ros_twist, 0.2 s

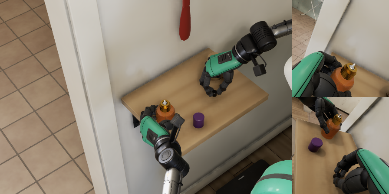R 432 -191 36, 5 5 -100, 81 58 7, 7, tips 15 36 124, 24 60 125, 6 57 125, -10 40 61, -21 39 56. L 505 -38 39, 19 -89 -41, -98 -20 -3, 44, tips 16 -13 124, 21 -71 125, 4 -73 125, -12 -73 121, -27 -82 109. Camera -20 659 1083, 43 -51 -74, -80 -59 -6

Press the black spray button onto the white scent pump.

right_twist: {linear: {x: 0.038, y: 0.094, z: 0.123}, angular: {x: -0.01, y: 0.03, z: 0.10}}
right_gripper: {position: 0.000}
right_thumb: {thumb_x: 0.000, thumb_y: 0.000, thumb_z: 0.000}
right_index: {index_x: 0.000, index_y: 0.000, index_z: 0.000}
right_middle: {middle_x: 0.000, middle_y: 0.000, middle_z: 0.000}
right_ring: {ring_x: 0.000, ring_y: 0.000, ring_z: -0.007}
right_little: {little_x: -0.002, little_y: 0.000, little_z: -0.006}
left_twist: {linear: {x: 0.000, y: 0.000, z: 0.000}, angular: {x: 0.00, y: 0.00, z: 0.00}}
left_gripper: {position: 0.029}
left_thumb: {thumb_x: 0.000, thumb_y: 0.000, thumb_z: 0.000}
left_index: {index_x: 0.000, index_y: 0.000, index_z: 0.000}
left_middle: {middle_x: 0.000, middle_y: 0.000, middle_z: 0.000}
left_ring: {ring_x: 0.000, ring_y: 0.000, ring_z: 0.000}
left_little: {little_x: 0.000, little_y: 0.000, little_z: 0.000}
